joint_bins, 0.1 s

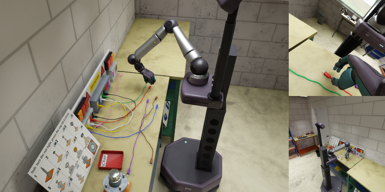R joints 42 61 48 94 136 -87 26, 415 -111 926, 0 -10 -99, -100 0 0, 22, tips 15 28 125, 24 65 125, 7 66 125, -10 40 66, -21 39 59. Torso joints 767. Base. Camera 63 1468 2070, 19 -76 -62, -97 -24 0

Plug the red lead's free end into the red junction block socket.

128 128 128 128 128 128 128 58 128 128 128 128 128 128 128 128 128 128 128 128 128 128 128 128 128 128 128
